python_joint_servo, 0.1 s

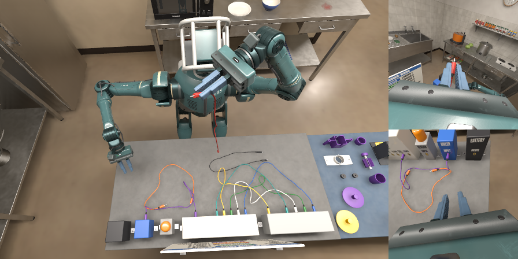R joints 118 105 -116 124 -97 56 3, 412 -413 171, 61 19 -77, 29 -96 0, 22. L joints 136 16 -57 64 -76 68 15, 403 -41 766, 51 -83 -22, -85 -52 1, 11. Torso joints 369. Base. Camera 702 -68 1159, -45 1 -89, 6 100 -2
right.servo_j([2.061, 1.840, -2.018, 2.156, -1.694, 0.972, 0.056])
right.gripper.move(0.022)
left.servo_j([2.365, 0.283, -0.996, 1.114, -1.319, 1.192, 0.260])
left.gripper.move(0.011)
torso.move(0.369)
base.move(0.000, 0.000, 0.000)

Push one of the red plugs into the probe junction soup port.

right.servo_j([2.061, 1.841, -2.018, 2.155, -1.693, 0.972, 0.055])
left.servo_j([2.451, 0.184, -0.975, 0.869, -1.295, 1.250, 0.156])
left.gripper.move(0.000)
